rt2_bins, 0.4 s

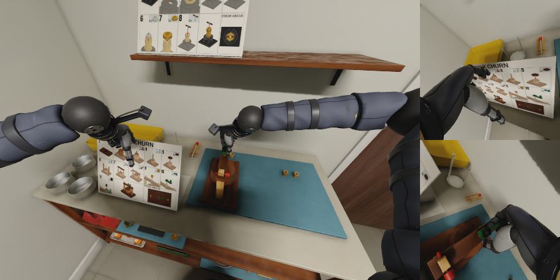R 553 -144 256, 1 0 -100, 99 16 1, 16, tips 15 25 124, 15 68 125, 7 45 72, -10 40 63, -22 40 57. L 521 200 316, 0 0 -100, -96 -26 0, 96, tips 15 13 123, 24 -106 124, 6 -106 125, -10 -40 66, -21 -39 59. Base. Camera 135 -13 648, 77 -12 -63, -15 -99 0

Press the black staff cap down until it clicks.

0 127 128 145 130 113 128 212 128 128 128 127 129 128 127 128 129 128 128 130 129 128 129 128 128 128 128 128 128 0 128 128 128 128 128 128 128 128 128 128 128 128 128 128 128 128 128 128
